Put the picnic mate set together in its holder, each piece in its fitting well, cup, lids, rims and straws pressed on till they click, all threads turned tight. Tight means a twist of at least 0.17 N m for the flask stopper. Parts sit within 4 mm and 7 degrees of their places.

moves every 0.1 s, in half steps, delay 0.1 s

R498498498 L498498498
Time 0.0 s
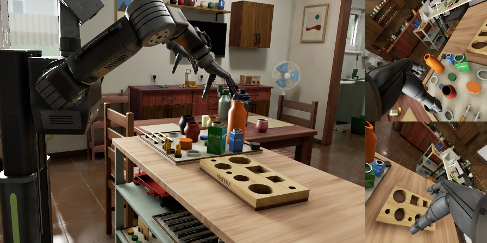C512 R532537517500600500600500509081t513490603i518589604m503590605r489590602l476588586e479485444 L504524607500600500400500491080t513510603i518411604m503410605r489410602l476412586e417503639

R498494498 L498494498
R498480498e502484502 L498480498e502480500
R498462498e502464500 L496462498e502462500
R496442498e500446500 L496442498e502444498
R496430496e500440500 L496428496e502434498
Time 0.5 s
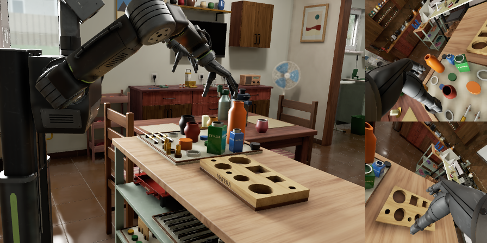C512 R532534517500600500600500509081t513490603i518589604m503590605r489590602l476588586e479481444 L504520607500600500400500491080t513510603i518411604m503410605r489410602l476412586e417498639

R496428496e500438502 L496426496e504432496
R498432498e500440502 L498432496e502434498
R498438498e502442502 L498438498e502438498
R498446498e502444502 L498446498e502442500
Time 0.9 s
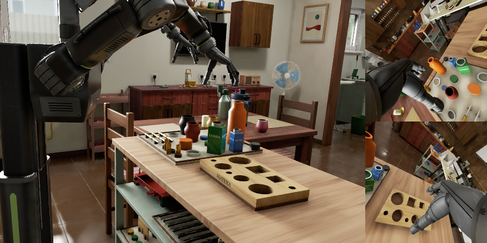C512 R532525517500600500600500509081t513490603i518589604m503590605r489590602l476588586e479474444 L504511607500600500400500491080t513510603i518411604m503410605r489410602l476412586e417491639

R498460498e504452500 L498458498e500452502
hold
hold
hold
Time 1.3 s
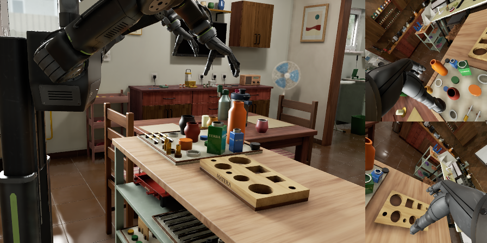C512 R532518517500600500600500509081t513490603i518589604m503590605r489590602l476588586e479466444 L504504607500600500400500491080t513510603i518411604m503410605r489410602l476412586e417483639

L498498498
hold
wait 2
Lr500501500
Li501500500r500515501l500505502
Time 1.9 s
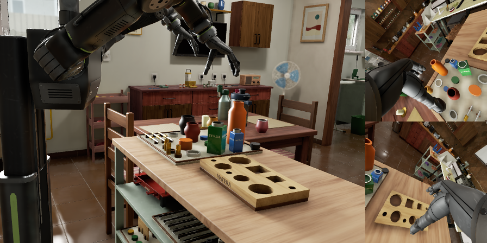C512 R532518517500600500600500509081t513490603i518589604m503590605r489590602l476588586e479465444 L504504607500600500400500491080t513510603i518411604m503410605r489410602l476412586e417483639

Li502500500m501500500r500540492l502528506
Lm502500500r502554468l506550491
Lr502540454l506549467
Lr502519465l502528461
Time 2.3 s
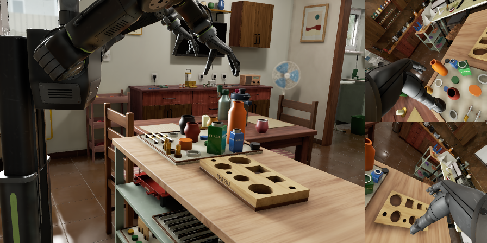C512 R532518517500600500600500509081t513490603i518589604m503590605r489590602l476588586e479465444 L504504607500600500400500491080t513510603i519411604m505410605r490459585l481450587e417483639

Lr501503484l501507472
hold
Lr500499496l501500496
R496500496502500500500
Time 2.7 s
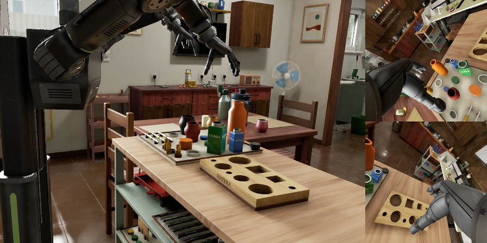C512 R532517517500600500600500509081t513490603i518589604m503590605r489590602l476588586e479465444 L504504607500600500400500491080t513511603i520411604m505410605r492467559l482468551e417483639

R495502490506498504500
R494508477509496507500e507528464
R493514463515494513500e511548441
R491520443521492516500e509570414
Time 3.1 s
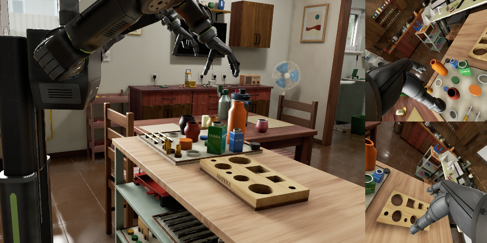C512 R532518516498600503599502510081t513490603i518589604m503590605r489590602l476588586e480466442 L504504607500600500400500491080t513511603i520411604m505410605r492466556l482467550e417483639

R490522423529492518500e501588394
R490524401533494517500e486606374
R488526377535496515500e465620361
R484530350533500511500e438628353
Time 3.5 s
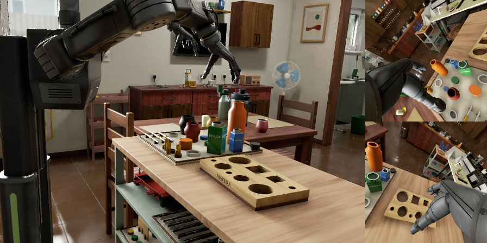C512 R530522505488598517598509515081t513490603i518589604m503590605r489590602l476588586e480478427 L504504607500600500400500491080t513511603i520411604m505410605r492466556l482467550e417483639

R478534324532506507500e408628352
R470536301524512500500e375622356
R457536284514516495500e346602367
R442534277503520492500e327576386
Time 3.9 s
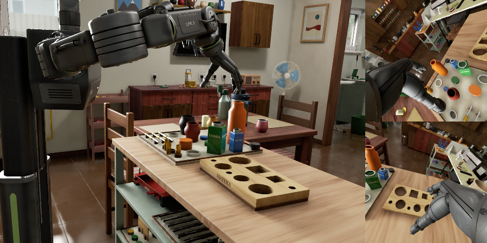C512 R527526480486593533599509514081t513490603i518589604m503590605r489590602l476588586e468497405 L504504607500600500400500491080t513511603i520411604m505410605r492466556l482467550e417483639

R424528277491522489500e309544406
R411520288479524488500
R401510305471522490500e311492455 Le504498498
R399500329464520493500e323474476
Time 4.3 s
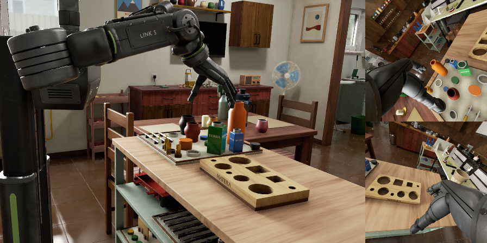C512 R517531446496595531600503502081t513490603i518589604m503590605r489590602l476588586e440507389 L504504606500600500400500491080t513511603i520411604m505410605r492466556l482467550e417483639

R401492356460516497500e348456494
R411484384458512499500e373446506
R425482414462508501500e401446512
R443484439470506502500e431454514
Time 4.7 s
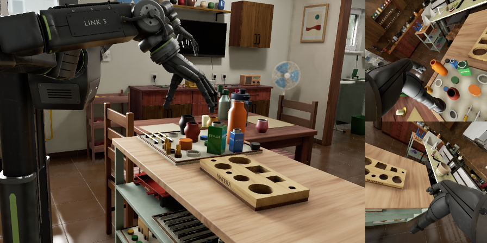C512 R502530424501599512600500493081t513490603i518589604m503590605r489590602l476588586e415502386 L504504607500600500400500491080t513511603i520411604m505410605r492466556l482467550e417483639

R461488461480504502500
R478492478
hold
hold
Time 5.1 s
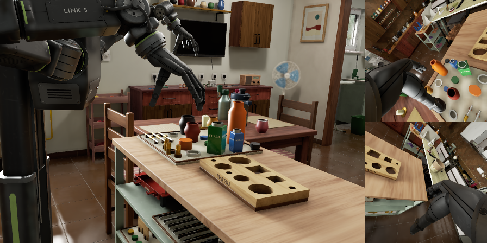C512 R497529417500600501600500491081t513490603i518589604m503590605r489590602l476588586e405496388 L504504607500600500400500491080t513511603i520411604m505410605r492466556l482467550e417483639

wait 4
R496498502
hold
hold
R496498500
hold
hold
hold
L496480500500502500500t500497501i500505501m500503500
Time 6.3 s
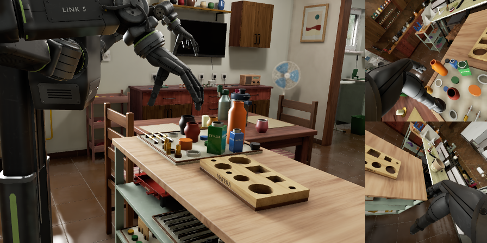C512 R496528417500600500600500491081t513490603i518589604m503590605r489590602l476588586e405496388 L504504607500600500400500491080t513511603i520411604m505410605r492466556l482467550e417483639

L496466496500504500500t500492501i500511501m500508500e508492497
L493474485500516500500t500489501i500514501m500512500e510504501
L490500475500530500500t500488500i500512500m500512500e509526509
L487530467500540500500t500489500i500511500m500512500e503538512
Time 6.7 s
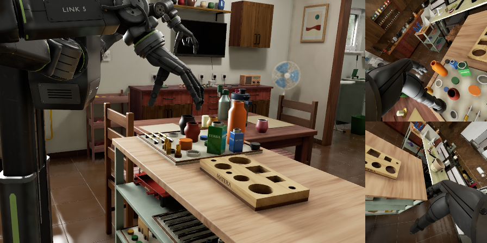C512 R496528417500600500600500491081t513490603i518589604m503590605r489590602l476588586e405496388 L504500606500600500400500495068t513502605i520423606m505420605r492466556l482467550e419483639

L485552463500548500500t500488500i500510500m500512500
L483564461500550500500t500493500i500505500m500507500
L483572459500552500500t500494500i500504500m500505500
L483574457498552500500t500499500i500501500m500501500
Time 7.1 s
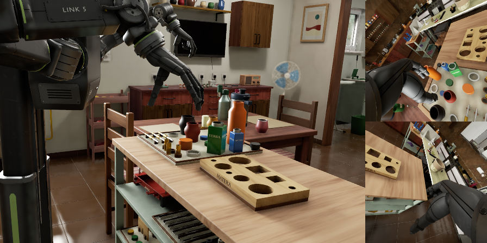C512 R496528417500600500600500491081t513490603i518589604m503590605r489590602l476588586e405496388 L502507601500600501401500516045t513491605i520433606m505431605r492466556l482467550e418488641

L483576457498554498500t500489499i500506499m500506499r500500498l500500499
L483578457498554500500t500499500i500501500m500502500r500500499l500499500
L483578457500552500500t500491499i500504499m500505499
L483578457500552500500t500503500i500497500m500499500l500500501
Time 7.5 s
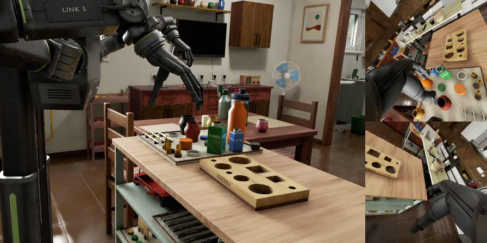C512 R496528417500600500600500491081t513490603i518589604m503590605r489590602l476588586e405496388 L500520593500600500411500546036t513484604i520437605m505436605r492466555l482467550e418495642

L483578457500552500500
L483580457498552500500
L483580459498552500500
L483582459498552500500
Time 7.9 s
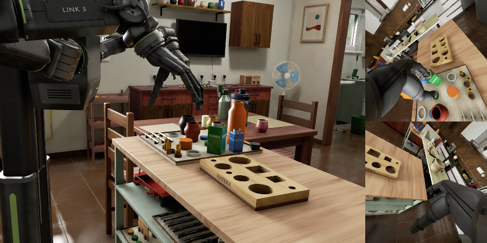C512 R496528417500600500600500491081t513490603i518589604m503590605r489590602l476588586e405496388 L498530588500600501424500565038t513486604i520435605m505435605r492466555l482467550e419497643

L483580457500554500500
L483582457500554500500
L483582457500552500500
L483582457498552500500
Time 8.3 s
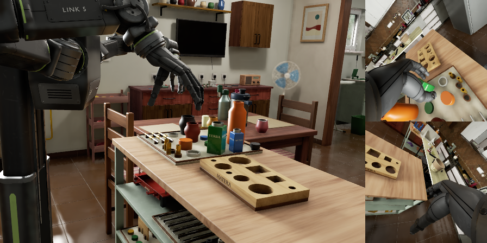C512 R496528417500600500600500491081t513490603i518589604m503590605r489590602l476588586e405496388 L496544580500600501449499586039t513487604i520434605m505435605r492466555l482467550e425498642

L483582457498552500500
L483582457498552500500
L485584459500552498500
L483586459500552498500
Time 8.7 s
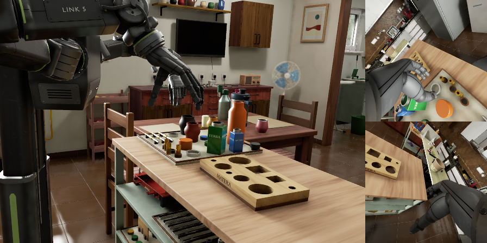C512 R496528417500600500600500491081t513490603i518589604m503590605r489590602l476588586e405496388 L494555574500600500471500596039t513487604i520434605m505435605r492466555l482467550e431498641

L483586457500552500500
L483588459500552500500
L485586461498548500500
L488584469498538500500e561528471
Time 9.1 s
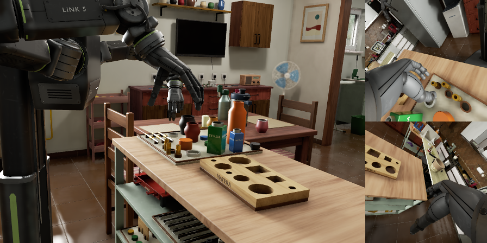C512 R496528417500600500600500491081t513490603i518589604m503590605r489590602l476588586e405496388 L492569568500600500498500600039t513487604i520434605m505435605r492466555l482467550e441501637

L490576477498528500500
L493556487
L496534494500508498500
L496516498
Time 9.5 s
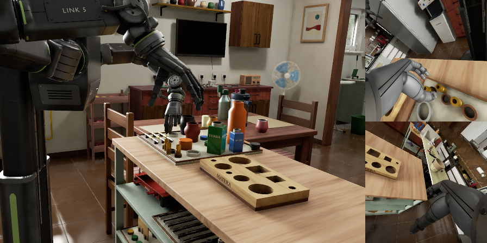C512 R496528417500600500600500491081t513490603i518589604m503590605r489590602l476588586e405497388 L490581564500600500515500599039t513487604i520434605m505435605r492466555l482467550e449505633

hold
hold
hold
L498500502
